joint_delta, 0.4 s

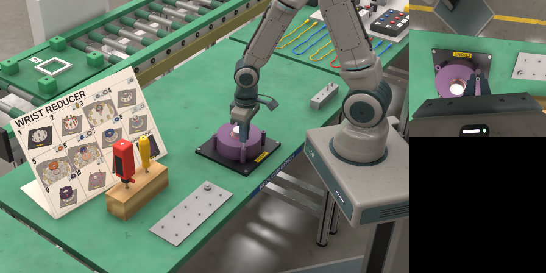R joints 40 20 12 137 -9 24 20, 350 -166 108, 0 0 -100, 66 75 0, 10. Torso joints 601. Base. Camera 810 1182 1152, -20 -78 -59, -97 25 0

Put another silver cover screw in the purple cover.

R480540480503482457517490 B500500500
